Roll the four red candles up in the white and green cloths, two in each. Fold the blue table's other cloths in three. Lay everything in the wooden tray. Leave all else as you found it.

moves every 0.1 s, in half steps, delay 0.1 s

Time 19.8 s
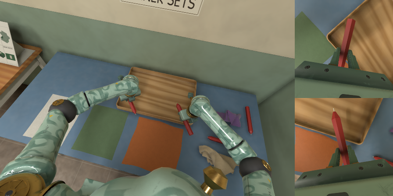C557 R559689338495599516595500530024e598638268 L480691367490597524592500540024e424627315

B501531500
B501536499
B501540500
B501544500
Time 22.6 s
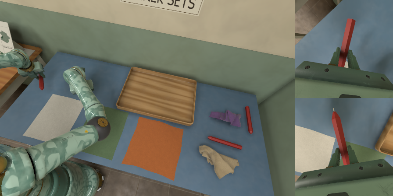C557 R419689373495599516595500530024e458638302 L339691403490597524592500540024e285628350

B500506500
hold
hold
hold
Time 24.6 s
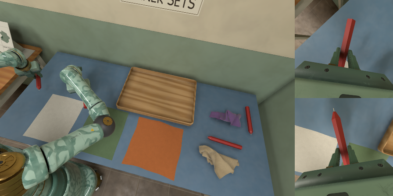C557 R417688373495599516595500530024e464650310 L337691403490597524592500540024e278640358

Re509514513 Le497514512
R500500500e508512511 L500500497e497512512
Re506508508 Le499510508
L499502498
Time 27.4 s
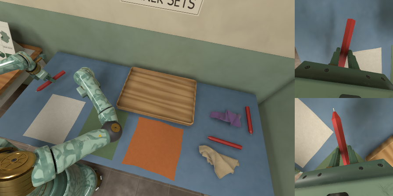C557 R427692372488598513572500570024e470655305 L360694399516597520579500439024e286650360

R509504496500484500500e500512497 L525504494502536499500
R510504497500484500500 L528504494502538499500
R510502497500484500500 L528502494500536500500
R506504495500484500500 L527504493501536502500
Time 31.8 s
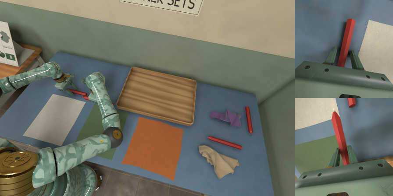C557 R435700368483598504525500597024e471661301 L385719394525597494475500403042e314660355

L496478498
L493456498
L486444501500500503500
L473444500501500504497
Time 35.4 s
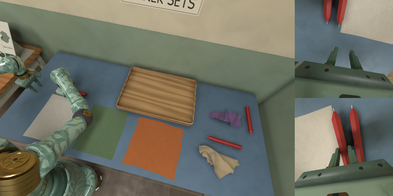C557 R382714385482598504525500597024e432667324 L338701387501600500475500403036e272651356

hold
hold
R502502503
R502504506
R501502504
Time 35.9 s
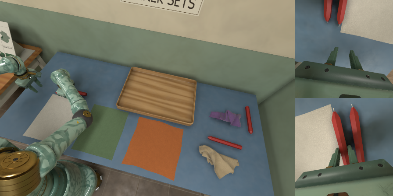C557 R382715386483598504525500597024e432667324 L338701387501600500475500403036e272651356

hold
R500498500
hold
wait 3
R500502500
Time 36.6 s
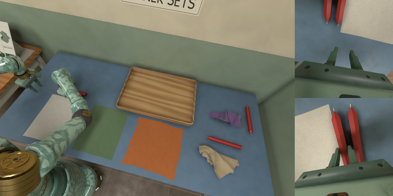C557 R382715386482598505525500597024e431666324 L338701387501600500475500403036e272651356

R500504500
R499506498
R500504497
R502504499
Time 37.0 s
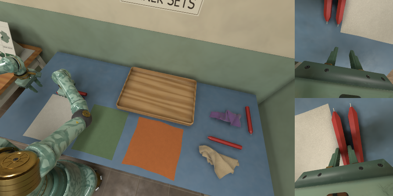C557 R382716386483598505525500597024e431667324 L338701387501600500475500403036e272651356

R502506499
R499506498
R500498500
hold
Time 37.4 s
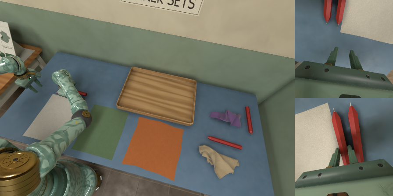C557 R382716386483598505525500597024e431667324 L338701387501600500475500403036e272651356

hold
hold
hold
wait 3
R499500498500500500510
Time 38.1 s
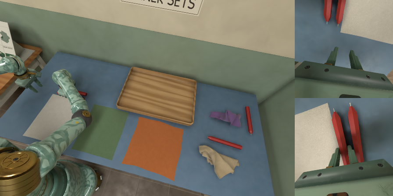C557 R382716386482598505525500597024e431667324 L338701387501600500475500403036e272651356

R499500498500500500507
hold
hold
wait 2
R503484498
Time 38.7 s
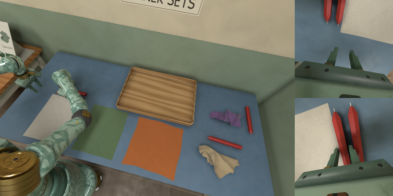C557 R382716386482598505525500597031e431667324 L338701387501600500475500403036e272651356

R506468498
R507462500
R507466500
R502478499
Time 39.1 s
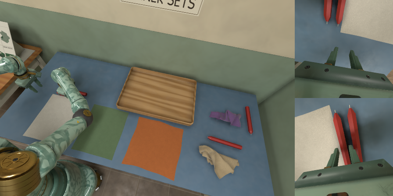C557 R383710386482598505525500597031e433665325 L338701387501600500475500403036e272651356

hold
R499498498
hold
R500498500500500500516
R502498509
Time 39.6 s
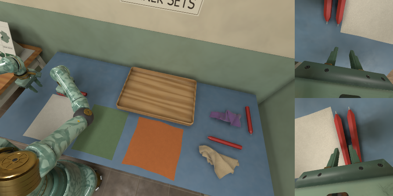C557 R384709386483598504525500597032e434664325 L338701387501600500475500403036e272651356

R505496516500500500534
R505494524
R505498524500500500508
R502508516
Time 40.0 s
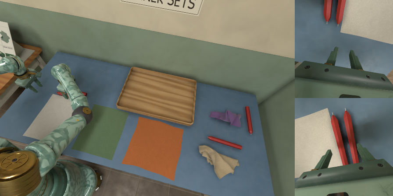C557 R384708390482598504525500597084e431662327 L338701387501600500475500403036e272651356

R498518507
R496526501
R496528498
R497526500
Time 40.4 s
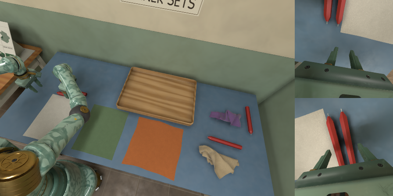C557 R384712392482598504525500597084e429663327 L338701387501600500475500403036e272651356

R497518500
R499508498
hold
hold
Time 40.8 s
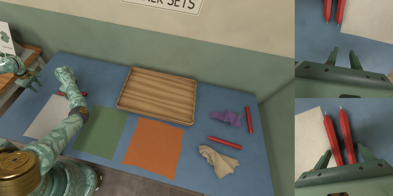C557 R384716392483598504525500597084e428664326 L338701387501600500475500403036e272651356

hold
R501500502500500500496
hold
R500498503500500500496
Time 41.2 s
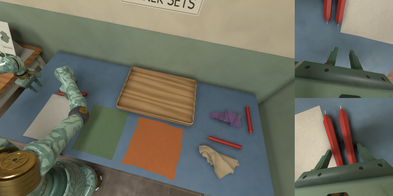C557 R384716392483598504525500597080e428664326 L338701387501600500475500403036e272651356

R500498503
R501498502500500500496
hold
R500500500500500500496
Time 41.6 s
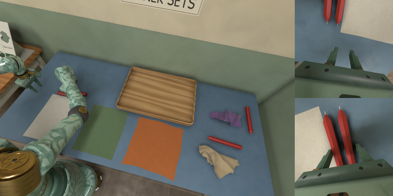C557 R384716393483598504525500597072e427663327 L338701387501600500475500403036e272651356

R500500500
R500498500500500500496
hold
R500500500500500500495
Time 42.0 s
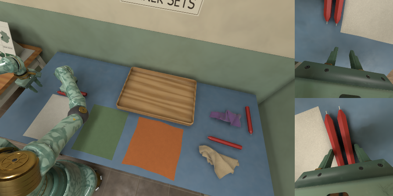C557 R384716393483598504525500597064e427663327 L338701387501600500475500403036e272651356

R499500498
R499498498500500500496
R500498497500500500495
hold
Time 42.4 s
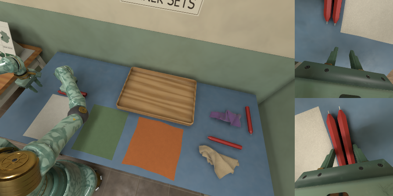C557 R384716393483598504525500597054e427663327 L338701387501600500475500403036e272651356

R500500500
R500500500502500499497
hold
R499500498500500500500
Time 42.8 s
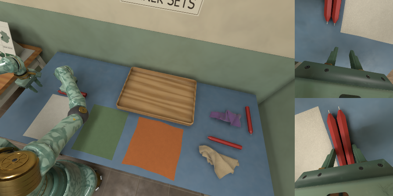C557 R384716393483598505525500597051e427663327 L338701387501600500475500403036e272651356

hold
R500498500
hold
hold
R502498499500500500496
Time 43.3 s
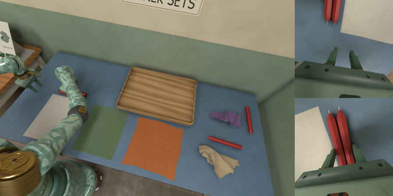C557 R384716393483598504525500597051e427663327 L338701387501600500475500403036e272651356

hold
R499500498500500500496
R499500498
R499500498500500500496
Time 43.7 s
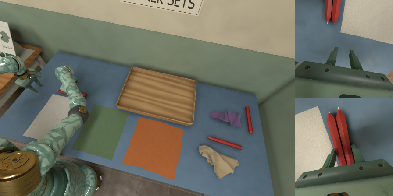C557 R384716393483598504525500597047e427663327 L338701387501600500475500403036e272651356

hold
hold
hold
R500498500500500500505
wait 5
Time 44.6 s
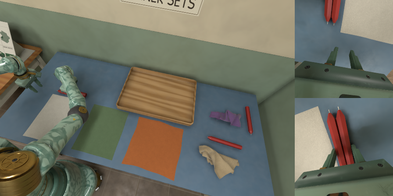C557 R384716393483598504525500597047e427663327 L338701387501600500475500403036e272651356

hold
hold
R500500497
hold
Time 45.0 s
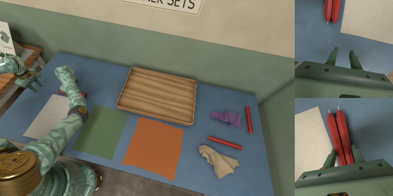C557 R384716393483598504525500597047e427663327 L338701387501600500475500403036e272651356

hold
hold
hold
hold
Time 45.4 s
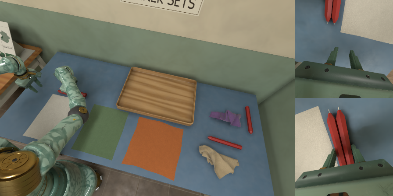C557 R384716393483598505525500597047e427663327 L338701387501600500475500403036e272651356

hold
hold
hold
hold
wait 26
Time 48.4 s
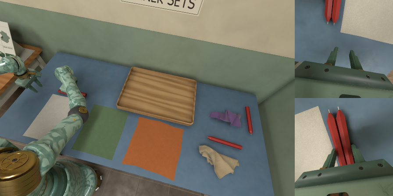C557 R384716393483598505525500597047e427663327 L338701387501600500475500403036e272651356

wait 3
R500498500500500500490
hold
hold
R499498498
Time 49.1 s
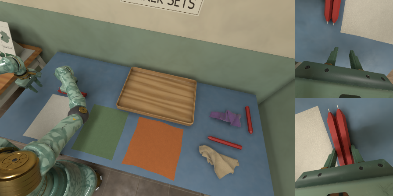C557 R384716393483598505525500597043e427663327 L338701387501600500475500403036e272651356

hold
R499498498500500500486
R500498500
hold
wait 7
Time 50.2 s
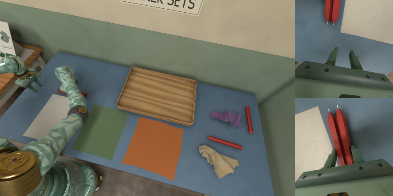C557 R384716393483598504525500597042e427663327 L338701387501600500475500403036e272651356

hold
hold
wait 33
R500498497500500500515
hold
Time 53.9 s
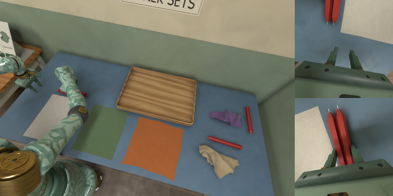C557 R384716393483598504525500597050e427663327 L338701387501600500475500403036e272651356

hold
R500500500
hold
hold
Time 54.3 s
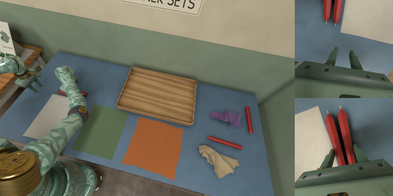C557 R384716393483598504525500597057e427663327 L338701387501600500475500403036e272651356

R502482499 L506500495
R502466499 L512502493
R508460497 L523504491
R514460492500500497492 L531508488501500502500
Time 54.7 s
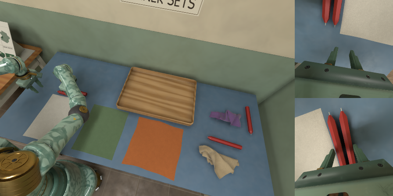C557 R385710393483598504525500597057e429662327 L340702386501600500475500403036e274651357

R523468478498500491500 L535510487
R530480460496498488494 L537512486
R534488448496498488500 L538516484
R536496441496500488496 L539518486
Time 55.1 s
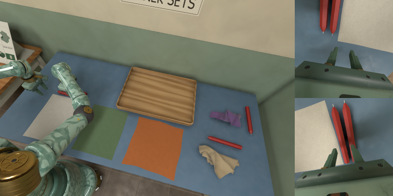C557 R389706387489599503524500597043e434661326 L347704383500600500475500403036e279653358

R534504438496500488500 L539522486
R529512439497500490497 L538526487
R523524451496500491500 L528534491
R518532467497500492500 L520538493
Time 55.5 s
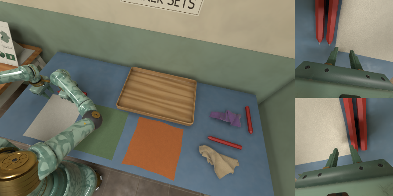C557 R397708373498600501524499597036e446664320 L356711380500600500475500403036e287657357

R510534483 L509536496
R502530493 L504530499
R500518497 L500518500
R500506500
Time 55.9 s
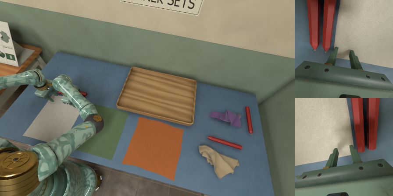C557 R398714371500600501524500597036e446667318 L357718380500600500475500403036e289660356

hold
hold
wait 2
R499504498 L502504499
R499510498 L502508499
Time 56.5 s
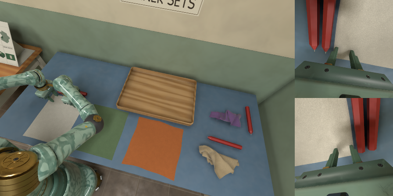C557 R398715371500600501524500597036e446667318 L357718380500600500475500403036e289661356

hold
hold
hold
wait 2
R502502499 L500502500
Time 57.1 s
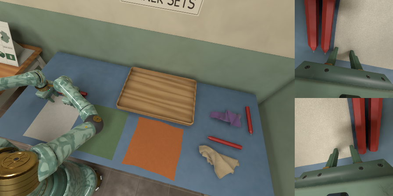C557 R398716371500600500524500597036e446667317 L357719380500600500475500403036e289661355

R502504499 L499504498
R499506498 L499504498
R499504498 L500504500
R499504498 L500506500
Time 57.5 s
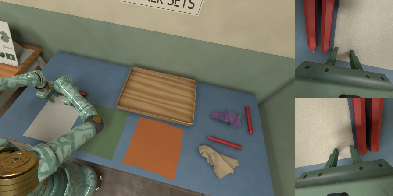C557 R398717371500600501524500597036e446668317 L357719380500600500475500403036e289661355

R500506500
R500508500
hold
L500504500
R500506500
hold
R500506500499500498495 L500506500500500500496
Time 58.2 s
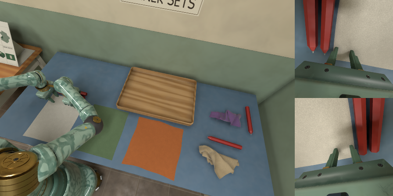C557 R398717371500600501524499597036e445668317 L357719380500600500475500403036e290661355

hold
R500504500 L498504501502500499497
hold
hold
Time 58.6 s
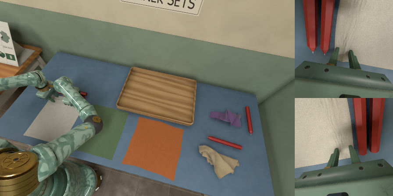C557 R398717371500600500524500597031e445668317 L357719380500600500475500403030e289662355

R502506499 L500504500500500500500
hold
L498506501
hold
hold
L498504501
hold
hold
L498506501
hold
hold
L498504501
hold
hold
L500506500
hold
hold
L498504501
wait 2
L500506500
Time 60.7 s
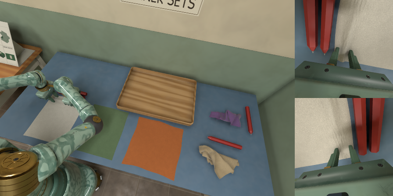C557 R398717371500600500524500597031e445668317 L357719380500600500475500403030e289661355

hold
hold
hold
L498504501
hold
hold
L500506500
hold
hold
L498504501
hold
hold
L500506500
hold
hold
hold
L498504501
hold
hold
L500506500
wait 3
L498504501
R500506500500500500494 L498504501500500500496
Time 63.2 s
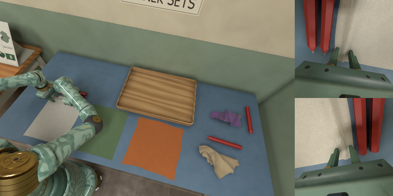C557 R398717371500600500524500597031e445668317 L357719380500600500475500403030e290661355

hold
L500506500
hold
R500506497498500501495 L500506500500500500496
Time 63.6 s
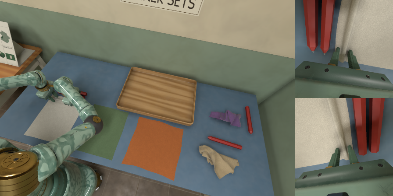C557 R398717371500600501524499597025e445668317 L357719380500600500475500403026e290661355

hold
L500504500502500499497
hold
R502506499499500498495 L500506500500500500496
